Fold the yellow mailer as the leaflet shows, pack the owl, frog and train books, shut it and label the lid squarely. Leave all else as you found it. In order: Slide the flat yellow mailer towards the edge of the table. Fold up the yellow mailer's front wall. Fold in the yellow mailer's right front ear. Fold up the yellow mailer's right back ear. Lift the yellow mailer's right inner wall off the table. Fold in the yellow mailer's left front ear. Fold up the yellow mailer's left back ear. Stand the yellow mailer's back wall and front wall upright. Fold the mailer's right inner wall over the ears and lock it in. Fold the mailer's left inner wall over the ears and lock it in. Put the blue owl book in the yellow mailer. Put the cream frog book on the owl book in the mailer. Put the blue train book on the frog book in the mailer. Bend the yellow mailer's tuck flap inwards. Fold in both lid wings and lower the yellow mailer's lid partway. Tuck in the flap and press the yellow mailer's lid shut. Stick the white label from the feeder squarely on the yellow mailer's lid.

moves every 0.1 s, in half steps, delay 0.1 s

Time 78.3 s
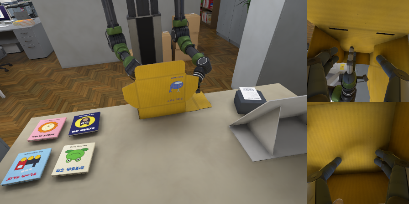C536 R484642438499600500401499485080t500451645i512549647m488547647e434576514 L522632438419557488514500401094t500556646i512444647m488445647e538578540

Ri500498500 L593474513t500503500
L587476512m500498500
Rt500492500m500502500 L560484507t500503500i500498500m500497500
L530494503
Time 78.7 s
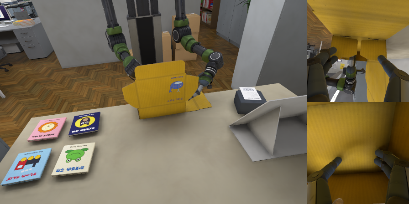C536 R484642438500600500401499485079t500451646i512548646m488547647e434576514 L537628440419557488515500401100t500559646i512442647m488442647e540578538

hold
Lt500501499
hold
Rt500492499
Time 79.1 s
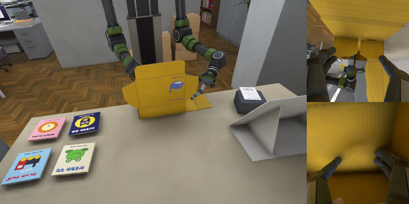C536 R484642438500600500401500485079t500451646i512548646m488547646e434576514 L538628440419557488514500401103t500561645i512441647m488441647e540578538

Rm500503500
hold
L502500500
hold
Rt500493500
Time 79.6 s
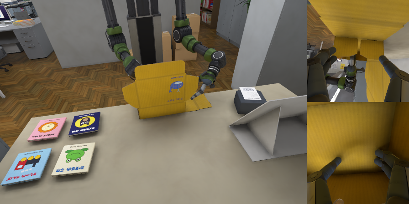C536 R484642438499600500401499485080t500451645i512548646m488547646e434576514 L538628440419557488514500401103t500561645i512441647m488441647e540578538

Rm500503501 L502502498
hold
hold
Ri500499501 L528484505496506496500t500491500i500507499m500507499
L553472512491514493500t500487500i500510499m500511499
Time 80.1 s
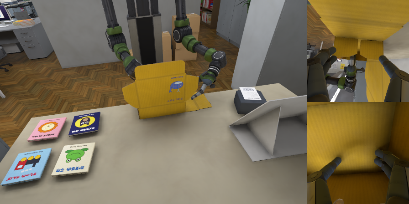C536 R485642438499600500401499485080t500451645i512548646m488547647e434576514 L539627441419558489513500401101t500559645i512442647m488442647e541578538

Rt500494501 L555476516485522486500t500487501i500511500m500511500
Ri500499500 L536494516484530484500t500487496i500512497m500513497
L518506516482534482500t500488490i500513492m500513492
Rm500503500 L512512515480534482500t500487486i500513488m500513488
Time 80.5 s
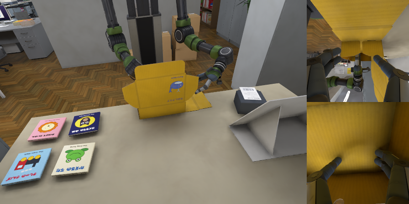C536 R485642438499600500401499485079t500451646i512548647m488548647e434576514 L547625444424564496496489401067t500542642i512458644m488458644e544577535

L510514515478534479500t500493493i500507495m500506495
L508514517480534480500t500497500m500502499
L508514517480534480500t500497496i500504494m500504494
L508514517480534482500i500503493m500503493
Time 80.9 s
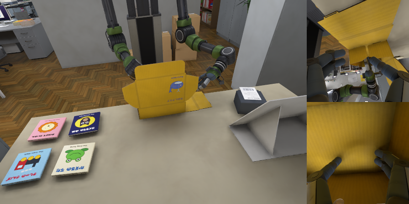C536 R485642438499600500401499485079t500451646i512548647m488548647e434576514 L549628447432574502474478406052t500535635i512465637m488465637e544577533

L508514515480534482500i500503493m500503493
L510514515480534482500t500501499i500499500m500499500
L508514517480534480500t500497499i500502500m500502500
Rt500494500 L508514517480534480500t500500499i500501499m500501499
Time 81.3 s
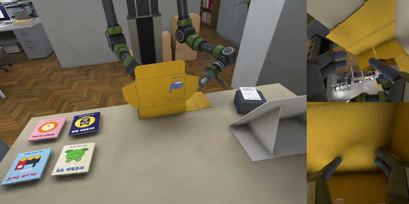C536 R485642438499600500401499485079t500451646i512548647m488548647e434576514 L551630450443582505451471417048t500533630i512468632m488468632e545577533

L508514519480534480500t500497498i500503498m500503498
L510514517480534482500t500501499i500500499m500500499
L510514517480534482500t500501500
L508514517480534482500
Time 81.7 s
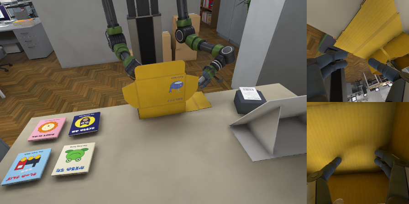C536 R485642438499600500401499485079t500451646i512548647m488548647e434576514 L552633453453588505434469432044t500531629i512470630m488470630e544577534

L508514519480534480500
L508516519480536480500
L508516519478536481500
L508514517478534481500
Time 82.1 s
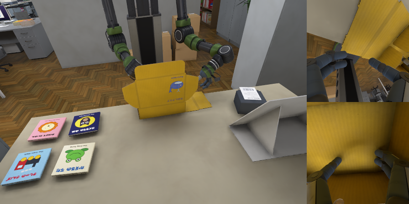C536 R485642438499600500401499485079t500451646i512548647m488548647e434576514 L554636457467594502415471455046t500532629i512469630m488469630e542578536

L508514519480534482500
L508514519480534480500
L510516517480534480500
L510516519480534480500
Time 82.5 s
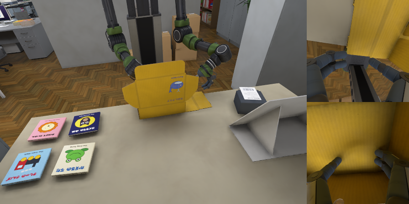C536 R485642438499600500401499485079t500451646i512548647m488548647e434576514 L556638461478597495405478478046t500532629i512469630m488469630e540578540

L510516519480534482500
L508518519480534482500
L504534517483534488500
L501548512486532496500
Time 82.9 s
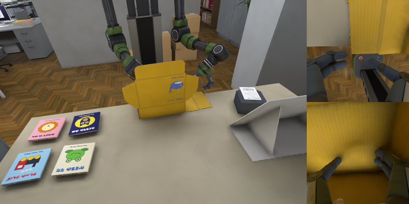C536 R485642438499600500401499485079t500451646i512548647m488548647e434576514 L558641463486598487401486498046t500532629i512469630m488469630e538579543

L491556507490526503500
Ri500499500 L482552502493520505500
L468534498498512504500
L460512495
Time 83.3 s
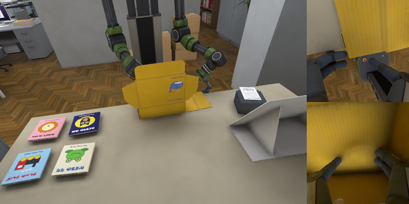C536 R485642438499600500401499485079t500451646i512548647m488548647e434576514 L555651465483597483402485516046t500532629i512469630m488469630e538578542

L466486494500498500500
L481466494500492498500
L491448495503486494500
Rt500495500 L489436493505482491500
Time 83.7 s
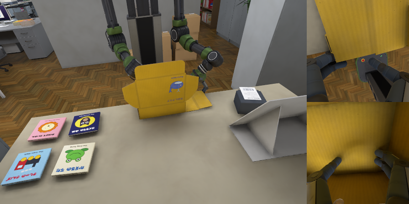C536 R485642438499600500401499485079t500451646i512548647m488548647e434576514 L551646464485597483402487512046t500532629i512469631m488469630e536579545

L481426492505478489500
L471420489505476489500
L461416488505480491500
L449418488503486494500
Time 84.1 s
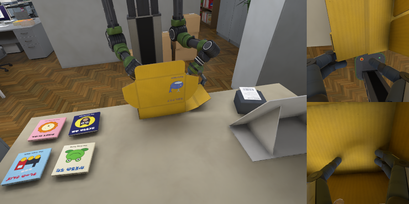C536 R485642438499600500401499485079t500451645i512548646m488548647e434576514 L547634462493599485400493500046t500532629i512469631m488469630e534579549

Ri500498500 L439424489
L431432488
L425442487
L421454487i500501499
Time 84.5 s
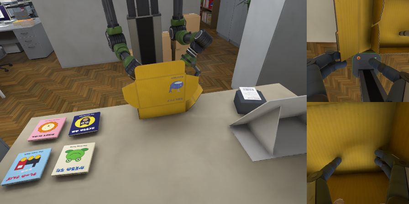C536 R485642438499600500401499485079t500451645i512547646m488548646e434576514 L534619460496599485400495495046t500532629i512468631m488469630e534579552

L421466489
L425476489i500502499
L433486490
L443490489
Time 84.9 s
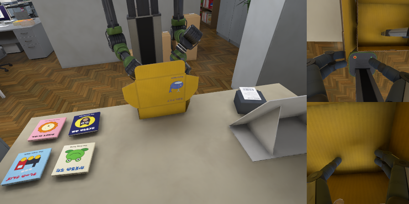C536 R485642438499600500401499485079t500451645i512547646m488548646e434576514 L520614458496599485400495495046t500532629i512468631m488469630e535579551

L464474494
Ri500499500 L491456493i500503499
Ri500500501 L532460482491500507500
L568478467481500512500i500502500
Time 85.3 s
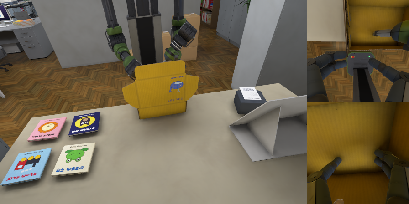C536 R485642438499600500401499485079t500451645i512547646m488548646e434576514 L516609457495599485400495495046t500532629i512469630m488469630e535579549

L593496458474500515500
L604504455472500515500i500499500
L606506456472498517500i500499500
L606508454470498517500
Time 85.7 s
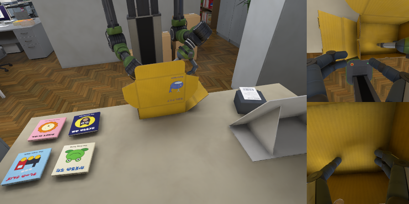C536 R485642438499600499401499485079t500451645i512547647m488548647e434576514 L532608450486594470401484497045t500532629i512470630m488469630e535579548

L606510456470500515500
L599514459472500513500
Ri500501500 L567512473483500508500
L532506487492500503500
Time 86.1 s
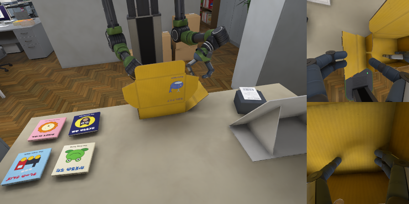C536 R485642438499600499401499485079t500451645i512547647m488548647e434576515 L552609441476585453404474501046t500532629i512470630m488469630e539578541

Rt500495501 L506502497
Rt500495501m500502500 L500500498
hold
Rm500501500 L504504496500500500500
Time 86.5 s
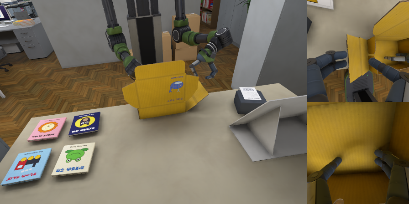C536 R485642438499600499401499485079t500451646i512547647m488548647e434576514 L553610441476584452404474501046t500532629i512470630m488469630e539578541

L535518490492502503500
L569534482483502506500
L591550478477504507500
L591554480477504507500
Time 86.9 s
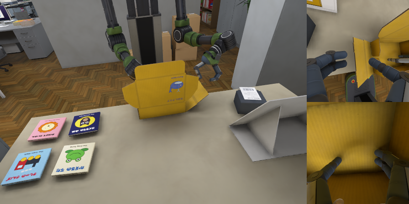C536 R485642438500600499401500485079t500451646i512547647m488548646e434576514 L560613439474581447404472504046t500532629i512470630m488469630e541578538

L564538489485504504500
L531518493
hold
Rm500500501
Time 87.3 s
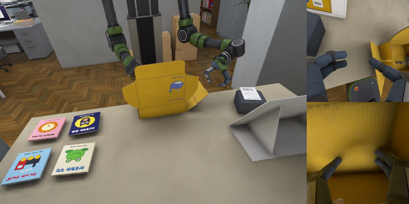C536 R485642438500600500401500485079t500452646i512548646m488549646e434576515 L571619437470575441405469509046t500532629i512470630m488469630e548577533

Rt500495500
Ri500501501
Rm500500501
L503518490498500500500
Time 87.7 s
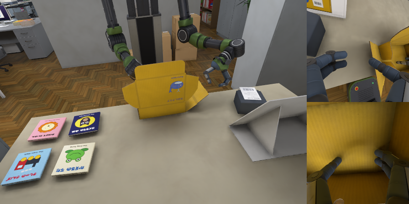C536 R485642438499600500401499485079t500451646i512547647m488548647e434576514 L571619437471575441405470509046t500532629i512470630m488469630e548577533

L509546473494500499500
Ri500502500m500499500 L512572465494500499500
L511584473
L500566486
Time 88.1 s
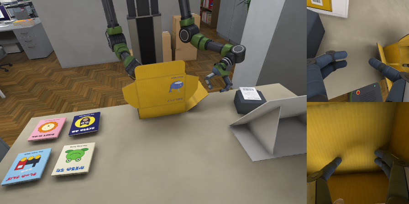C536 R485642438499600499401499485079t500451645i512547647m488548647e434576514 L572630432470573439405470510046t500532629i512470630m488469630e551575528

L485528492498498498500
Ri500502500 L468486494
L455456493
Rm500498500 L442442493
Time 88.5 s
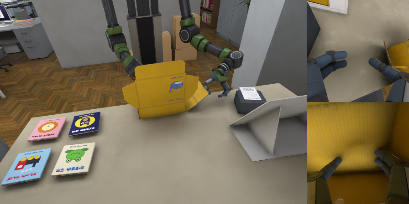C536 R485642438499600499401499485079t500451645i512547647m488548647e434576514 L568631431472573438405471509045t500532629i512470630m488469630e549576530

L433436490500498498500
L421440489
Rt500495500i500502500 L413450488500498498500
L407464487
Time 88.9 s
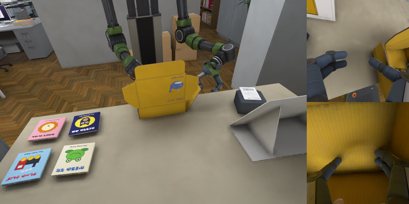C536 R485642438499600499401499485079t500451645i512547647m488548646e434576514 L555620429473574438404472508045t500532629i512470630m488469630e542578536

L403478485500498498500
L405492487500498496500
L411502488501494492500
Rt500495501 L424510491501492490500
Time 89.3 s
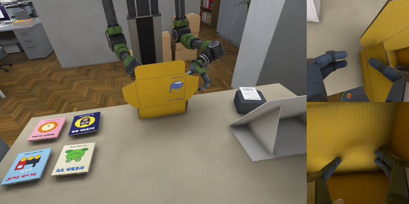C536 R485642438499600499401499485079t500451645i512547646m488548646e434576514 L538617426477575438403475506045t500532629i512470630m488469630e538578540

Ri500503500m500498501 L436514493501492490500
L448520494t500501501
L457528493
Ri500501500m500497500 L462536494t500503501
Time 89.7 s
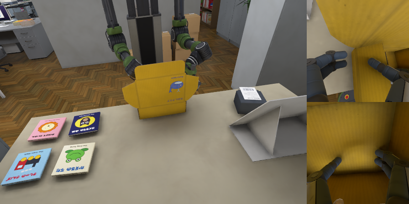C536 R485642438499600499401499485080t500451646i512549647m488548647e434576514 L529620425482576438402479502044t500530629i512470630m488469630e536579543

Ri500499500 L470542495t500504501
Ri500498500 L478544498
Rt500496500 L486544498500500498500t500504501
L492536499t500504501
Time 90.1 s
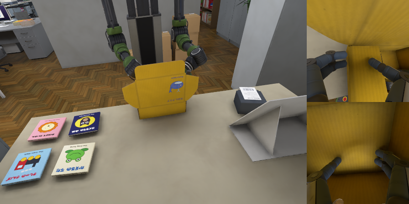C536 R484642438500600500401500485081t500450646i512549646m488547646e434576514 L523628425482576438402479502046t500532629i512470630m488469630e536579543

Ri500498500m500498501 L498522498t500503501
L500510498
Rt500497501 Li500500501
Ri500498501 Lt500500501
